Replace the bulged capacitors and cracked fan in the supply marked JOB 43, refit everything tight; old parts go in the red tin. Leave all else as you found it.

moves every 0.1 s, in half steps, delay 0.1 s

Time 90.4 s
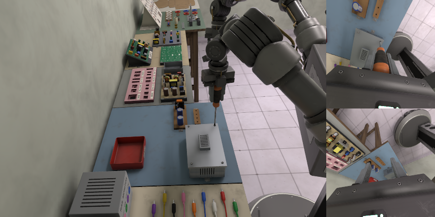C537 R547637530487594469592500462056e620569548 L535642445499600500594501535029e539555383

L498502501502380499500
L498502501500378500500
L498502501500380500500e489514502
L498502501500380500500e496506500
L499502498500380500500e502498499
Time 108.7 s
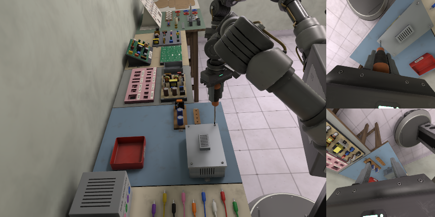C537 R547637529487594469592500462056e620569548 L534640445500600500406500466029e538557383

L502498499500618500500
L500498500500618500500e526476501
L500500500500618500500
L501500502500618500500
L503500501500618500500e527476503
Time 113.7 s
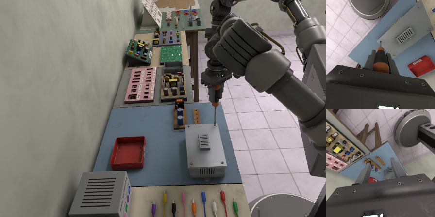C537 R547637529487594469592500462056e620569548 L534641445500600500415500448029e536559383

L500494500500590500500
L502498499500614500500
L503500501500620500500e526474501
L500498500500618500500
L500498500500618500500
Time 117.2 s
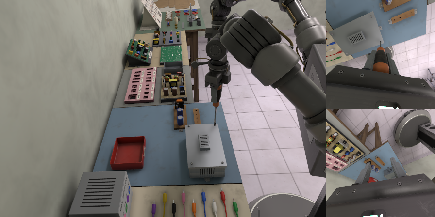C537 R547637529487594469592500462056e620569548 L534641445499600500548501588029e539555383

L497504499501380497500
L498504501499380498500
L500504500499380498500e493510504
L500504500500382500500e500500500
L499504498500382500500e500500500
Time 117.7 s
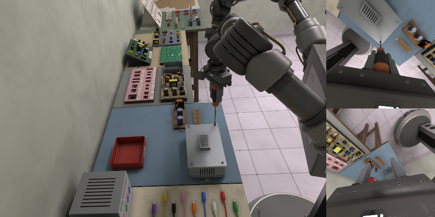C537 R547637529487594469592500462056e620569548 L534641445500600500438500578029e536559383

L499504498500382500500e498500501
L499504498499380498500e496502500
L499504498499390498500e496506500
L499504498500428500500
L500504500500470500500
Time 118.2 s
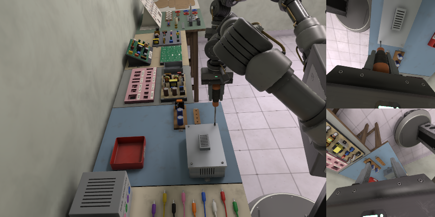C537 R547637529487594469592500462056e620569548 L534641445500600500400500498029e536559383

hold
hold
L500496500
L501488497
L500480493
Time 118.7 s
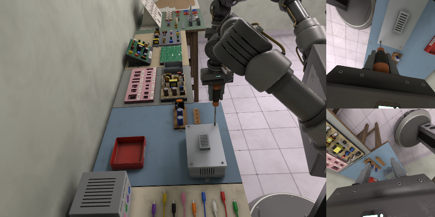C537 R547637530487594469592500462056e620569548 L534640445500600500400500496029e536559383

L501480486500506500500
L500484477500544500500
L498490469500586500500e509468467
L498494457500608500500
L500496452500608500500
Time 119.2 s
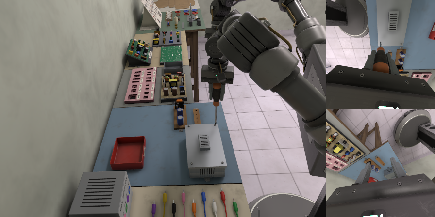C537 R547637530487594469592500462056e620569548 L534637438500600500411500545029e537553376

L499498450500608500500
L498498448500612500500e508472454
L501498449500610500500e511472455
L501498449500610500500e511474455
L500498447500612500500
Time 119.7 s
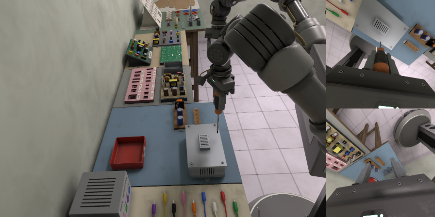C537 R547637529487594469592500462056e620569548 L534636425500600500489500599029e539546363

L498498448500612500500
L498500448500610500500
L498500448500612500500e512480456
L499498450500610500500e515480457
L499496450500610500500e515482457
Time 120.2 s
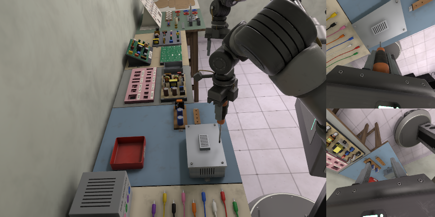C537 R547637529487594469592500462056e620569548 L533636412500600500578500562029e541541351

L500498447500610500500
L498498448500610500500
L498500448500610500500
L498500453500610500500e512490461
L498504464498610501500e511492475
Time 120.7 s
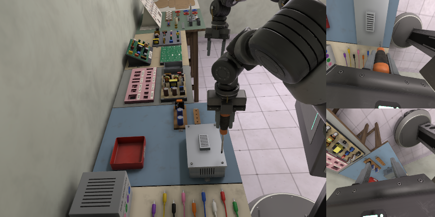C537 R547637529487594469592500462056e620569548 L533636398500600501595500468029e544539339

L499508478498612501500e505498485
L499512487500610500500e499502494
L498514492500612500500e482514492
L500514496500610500500
L499516498500604500500
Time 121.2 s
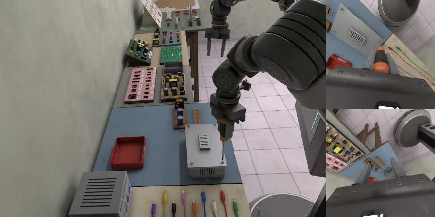C537 R547637530487594469592500462056e620569548 L533639395500600500533500406029e543539337

L500516500500566500500
L501514502500526500500
L501508502
hold
hold
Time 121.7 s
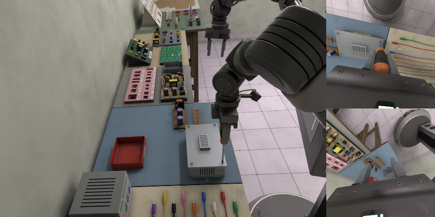C537 R547637529487594469592500462056e620569548 L533642395500600500494500400029e540541338

hold
L500504500500452500500
L500504500500406500500e496504500
L500504500500386500500
L500504500502382499500e495504499
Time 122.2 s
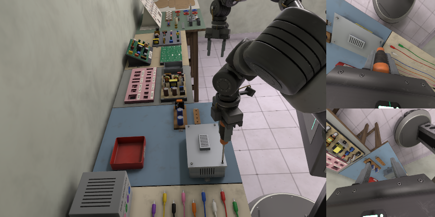C537 R547637529487594469592500462056e620569548 L533642395500600500545500411029e540542338

L502504499502382499500
L502504499500382500500
L500504500500382500500e496504500
L500504500500382500500
L500504500500380500500e497504502
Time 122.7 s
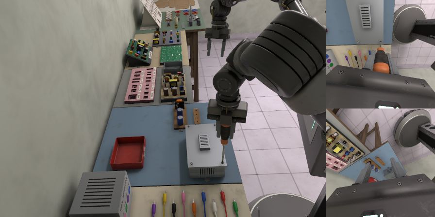C537 R547637529487594469592500462056e620569548 L533642395499600500600501494029e539543337

L500504500500382500500
L500504500500380500500e496504500
L500504500500384500500
L500504500500382500500e496504500
L500504500500380500500
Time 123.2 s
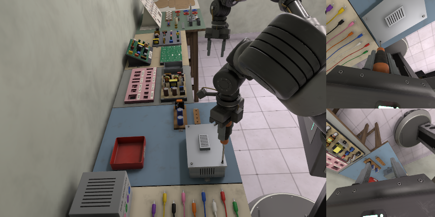C537 R547637529487594469592500462056e620569548 L533642395499600500555501583029e538544337

L499504498500382500500e494504501
L499504498500384500500
L499504498500382500500e494504501
L500504500499382498500
L500504500499382498500e496504500
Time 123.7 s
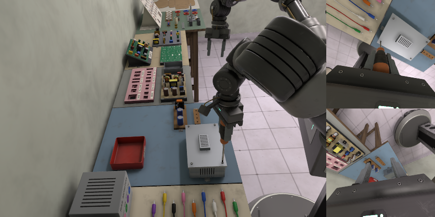C537 R547637529487594469592500462056e620569548 L533642395499600500455500589029e536545337

L499504498500382500500
L499504498502382499500e494506497
L499504498502382499500
L499504498501380497500
L500504500499380498500e493508500
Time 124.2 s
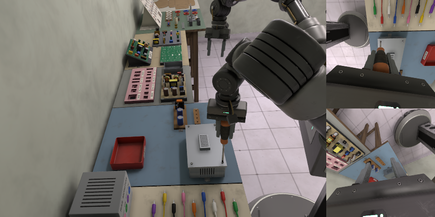C537 R547637529487594469592500462056e620569548 L533642395500600500401500517029e536545337

L500504500499380498500
L502504499500390500500e496504498
L501504497502428499500
L499504498502470499500
L500504500
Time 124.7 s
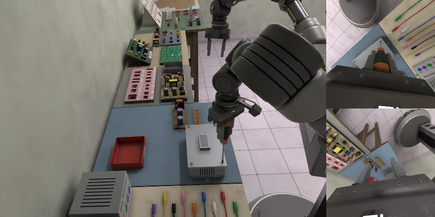C537 R547637529487594469592500462056e620569548 L533642395500600500422500438029e535546336

hold
hold
L500498500
L500492500499506498500
L500490500499546498500
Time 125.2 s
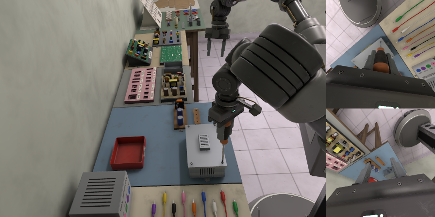C537 R547637529487594469592500462056e620569548 L533641395500600500421500439029e535546336

L502494499500590500500e509492499
L502498499500614500500
L500500500500620500500e506492503
L501500502500622500500
L501500502500618500500e506492503
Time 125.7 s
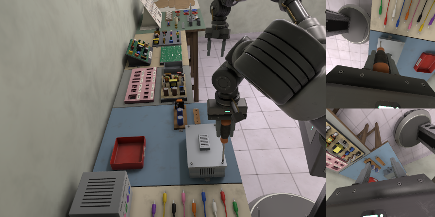C537 R547637529487594469592500462056e620569548 L533640395500600499405500530029e536545336

L502498499500618500500
L502498499500620500500e507494500
L502500499500618500500
L500500500500618500500e505494501
L500500500500620500500
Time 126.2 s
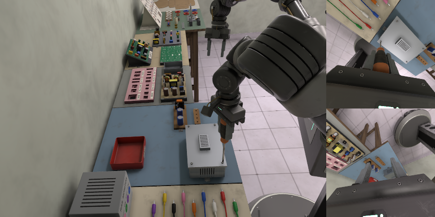C537 R547637529487594469592500462056e620569548 L533640395500600499480501598029e538544337

L500500500500620500500e507494500
L502500499500620500500
L501498497500618500500e506494499
L499498498500620500500
L500500500500618500500e504496500
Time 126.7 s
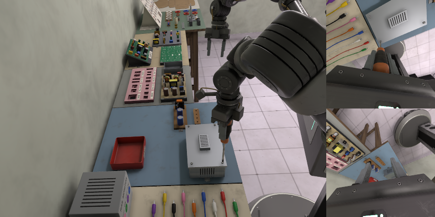C537 R547637529487594469592500462056e620569548 L533640395499600500577501563029e539542337

L500500500502618499500
L499500498500618500500e506494499
L499500498500620500500
L500500500500620500500e506494503
L500500500500620500500
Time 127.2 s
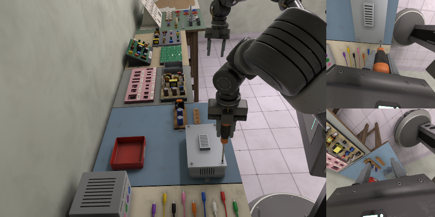C537 R547637529487594469592500462056e620569548 L533641395500600500596500472029e540542337

L500500500500610500500
L500504500500572500500
L500510500500520500500
L500508500500456500500e499502505
L500504500500408500500e499500503
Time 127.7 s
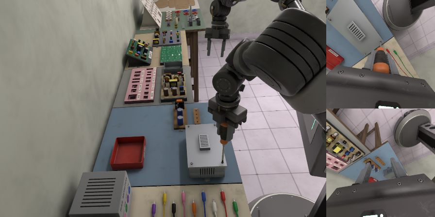C537 R547637529487594469592500462056e620569548 L533642395500600500570500429029e540542337

L502504499500384500500
L502504499500380500500e495506499
L500504500502378499500
L500504500502380499500e496504500
L500504500500378500500
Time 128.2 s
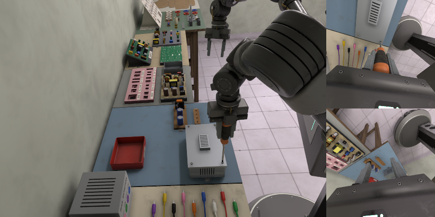C537 R547637529487594469592500462056e620569548 L533642395499600500597500525029e539542337

L500504500500378500500
L500504500500378500500e496506500
L500504500500378500500
L500504500500378500500e495504503
L500504500502380499500
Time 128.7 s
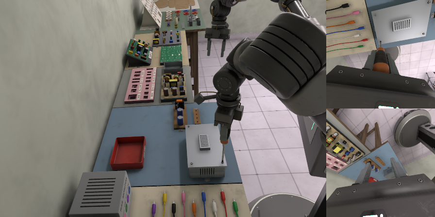C537 R547637529487594469592500462056e620569548 L533641395499600500523501597029e538543337

L499504498502380499500e495504499
L499504498501380497500
L500504500499378498500
L500504500499378498500e495506503
L500504500500378500500
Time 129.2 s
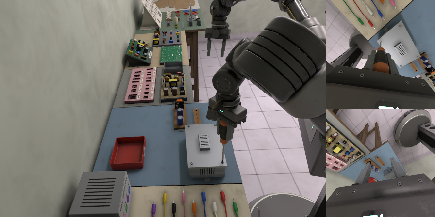C537 R547637529487594469592500462056e620569548 L533641395500600499425500567029e537544337

L501504497502378499500
L499504498502378499500e494506497
L499504498501380497500
L500504500499378498500
L500504500500386500500e495506499
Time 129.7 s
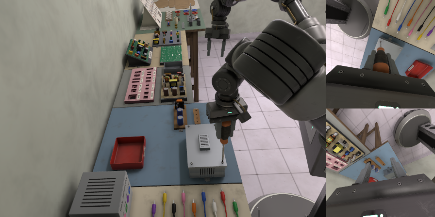C537 R547637529487594469592500462056e620569548 L533641395500600500406500466029e535546336

L502504499502426499500
L501504497502468499500
hold
L500504500
hold
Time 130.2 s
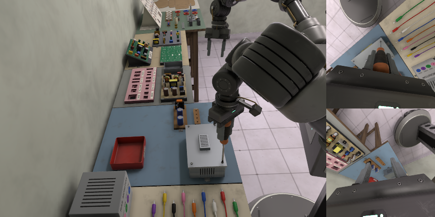C537 R547637529487594469592500462056e620569548 L533641395500600500422500437029e535546336

L500498500
L500492500500508500500
L500490500500548500500
L502494499500590500500e508492502
L502498499500612500500
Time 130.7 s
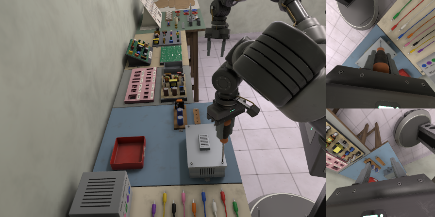C537 R547637529487594469592500462056e620569548 L533640395500600500406500466029e536545335

L501500502500620500500e507494505
L501500502500618500500
L500500500498618501500
L502498499500620500500e507492505
L502500499500618500500
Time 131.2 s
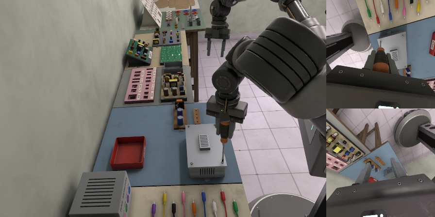C537 R547637529487594469592500462056e620569548 L533640395500600499425501566029e537544337

L502500499500620500500
L500500500500618500500e505496501
L500498500500620500500
L500498500500620500500e507494500
L502500499500620500500
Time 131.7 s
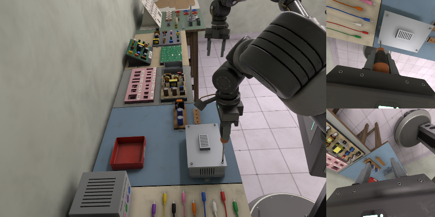C537 R547637529487594469592500462056e620569548 L533640395500600499523501597029e539543337

L501500497500618500500e507494500
L499500498500618500500
L500500500500620500500e506494499
L500500500502622499500
L500500500500618500500e504496500
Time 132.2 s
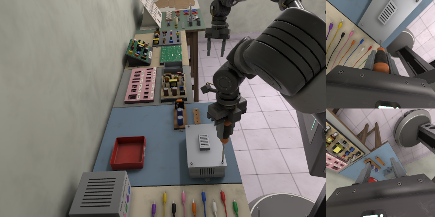C537 R547637529487594469592500462056e620569548 L533640395500600500597500525029e540542337

L499500498500618500500
L499500498500618500500e505494501
L500500500500620500500
L500500500500610500500
L500504500500570500500
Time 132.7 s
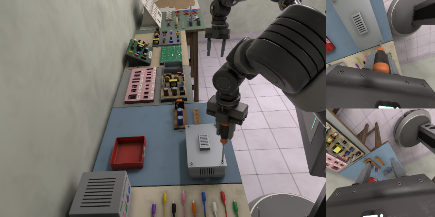C537 R547637529487594469592500462056e620569548 L533641395500600500570500428029e541541337

L500508500500520500500e499502503
L502508499500458500500e500500504
L502504499500410500500e498502501
L502504499500386500500
L500504500502380499500e493506500
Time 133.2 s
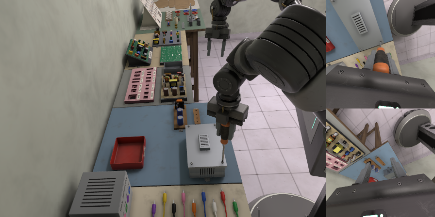C537 R547637529487594469592500462056e620569548 L533641395499600500592501462029e540541338

L500504500502378499500
L500504500500378500500e494504501
L500504500500380500500
L500504500500378500500e496504500
L500504500500380500500
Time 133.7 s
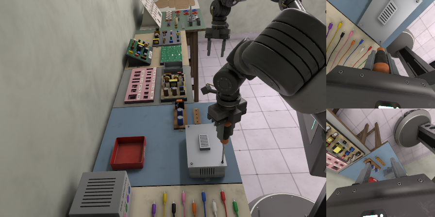C537 R547637530487594469592500462056e620569548 L533641395499600500577501564029e539542338

L500504500500380500500e496504500
L499504498502378499500
L499504498502378499500e495504499
L500504500499378498500
L500504500499380498500
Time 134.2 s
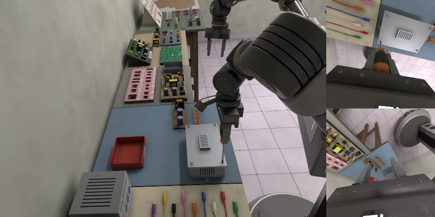C537 R547637529487594469592500462056e620569548 L533641395500600500480500598029e538543337

L500504500499380498500e493506500
L499504498500380500500
L501504497500378500500e495506499
L499504498502378499500
L499504498501378497500e494506497
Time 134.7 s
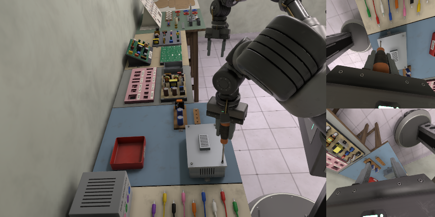C537 R547637529487594469592500462056e620569548 L533641395500600500404500530029e537544337

L500504500499378498500
L502504499500380500500
L502504499500388500500e494508497
L499504498502426499500
hold
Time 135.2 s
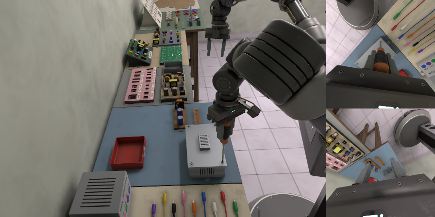C537 R547637529487594469592500462056e620569548 L533641395500600500420500440029e536545336

hold
hold
L500498500499498498500
L500492500500506500500
L502490499500546500500
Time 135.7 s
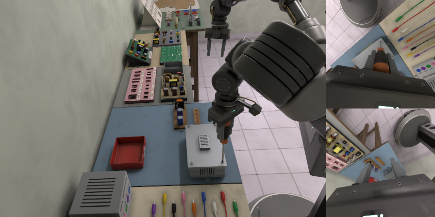C537 R547637529487594469592500462056e620569548 L533641395500600500422500438029e536546336

L502494499500590500500e508492502
L500498500500614500500
L501500502500618500500e507492505
L500500500500618500500
L502500499500620500500
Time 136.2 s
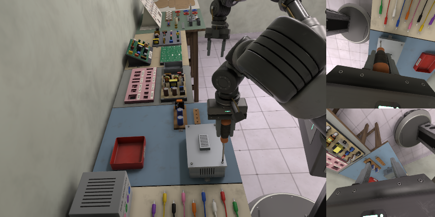C537 R547637529487594469592500462056e620569548 L533640395500600500404500528029e537544336

L502500499500620500500e506494503
L502500499500618500500
L500498500500620500500e509492504
L500498500500620500500
L500500500501618502500
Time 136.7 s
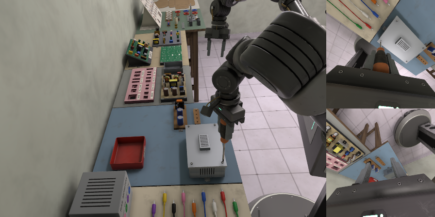C537 R547637529487594469592500462056e620569548 L533640395500600499480501598029e539542337

L502500499501620502500e507494500
L502500499500618500500
L500498500500618500500e508494502
L500500500500620500500
L499500498500622500500e507496500
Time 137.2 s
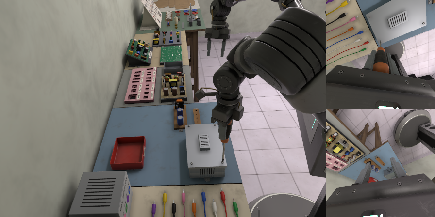C537 R547637529487594469592500462056e620569548 L533640395499600500577500563029e540541337

L499500498500620500500
L499500498500618500500
L500498500500618500500e504494500
L500500500500618500500
L500500500500620500500e506494503
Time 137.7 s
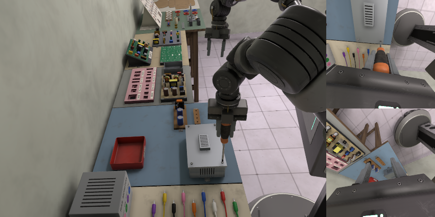C537 R547637529487594469592500462056e620569548 L533640395500600500592500462029e541540337

L500500500500610500500
L500504500500572500500
L502510499500520500500
L501510497500458500500
L500504500500408500500e497502499
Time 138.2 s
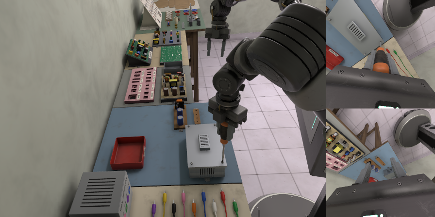C537 R547637529487594469592500462056e620569548 L533641395500600500565500424029e541541338

L500504500500386500500
L500504500500378500500e497504502
L499504498502378499500
L499504498502380499500e496504500
L500504500500378500500
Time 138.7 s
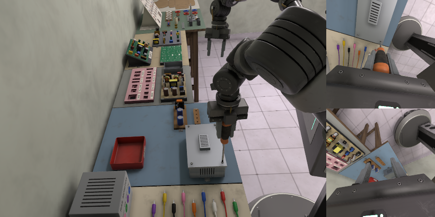C537 R547637529487594469592500462056e620569548 L533641395500600501597500525029e540542337

L500504500500378500500
L500504500500378500500e495504503
L500504500499378498500
L500504500500378500500
L500504500500380500500e497506502
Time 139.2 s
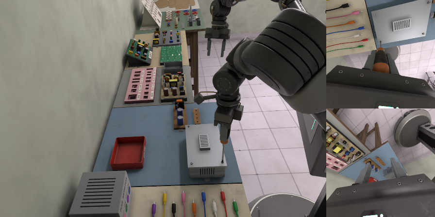C537 R547637529487594469592500462056e620569548 L533641395499600500523500597029e539542337

L500504500500378500500
L500504500499380498500e494504501
L500504500501380497500
L499504498502378499500e493506500
L502504499500378500500
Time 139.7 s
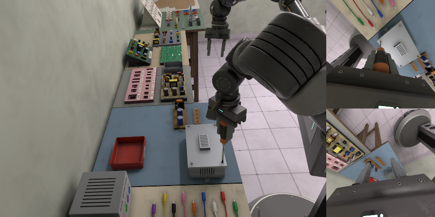C537 R547637529487594469592500462056e620569548 L533641395500600500426500567029e538543337

L500504500500376500500e495506499
L500504500499378498500
L499504498501380497500e493508495
L499504498502378499500
L501504497502386499500
